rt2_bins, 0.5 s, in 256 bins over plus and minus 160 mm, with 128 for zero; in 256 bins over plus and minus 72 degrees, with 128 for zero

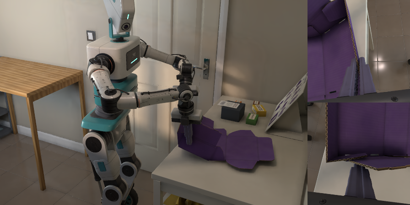R 524 -311 941, 8 20 -98, 100 -6 7, 0. L 454 -111 958, 9 -55 -83, -99 3 -13, 5. Base. Camera 757 -1633 1694, -27 88 -39, 96 29 0

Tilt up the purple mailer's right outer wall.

0 136 47 143 129 131 116 225 127 128 128 128 128 128 255 128 128 128
